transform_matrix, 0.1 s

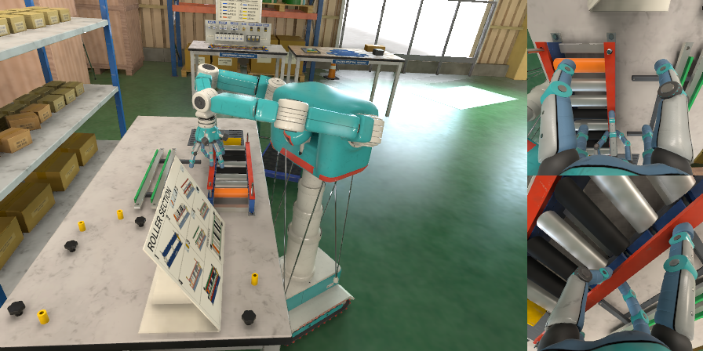R 422 -168 958, -7 5 -100, 87 -49 -9, 14, tips 0 -14 122, 90 0 114, 0 13 123, -93 0 112. L 514 -25 1034, -1 0 -100, 96 27 -1, 126, tips 0 73 123, 73 0 123, 0 -73 123, -73 0 123. Base. Camera 976 961 1586, -51 -70 -49, -83 56 6
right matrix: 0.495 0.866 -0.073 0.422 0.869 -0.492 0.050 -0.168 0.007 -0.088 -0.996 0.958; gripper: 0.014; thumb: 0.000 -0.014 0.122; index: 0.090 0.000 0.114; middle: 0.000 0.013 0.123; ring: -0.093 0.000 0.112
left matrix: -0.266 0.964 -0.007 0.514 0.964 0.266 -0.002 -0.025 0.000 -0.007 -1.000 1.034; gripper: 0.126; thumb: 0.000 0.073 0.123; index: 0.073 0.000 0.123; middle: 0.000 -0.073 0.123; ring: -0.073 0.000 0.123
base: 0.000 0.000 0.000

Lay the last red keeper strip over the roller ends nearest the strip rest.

right matrix: 0.494 0.868 -0.053 0.422 0.869 -0.493 0.036 -0.169 0.005 -0.064 -0.998 0.953; gripper: 0.000; thumb: 0.000 0.009 0.107; index: 0.085 0.000 0.118; middle: 0.000 -0.019 0.098; ring: -0.088 0.000 0.115
left matrix: -0.266 0.964 -0.006 0.514 0.964 0.266 -0.002 -0.025 0.000 -0.007 -1.000 1.034
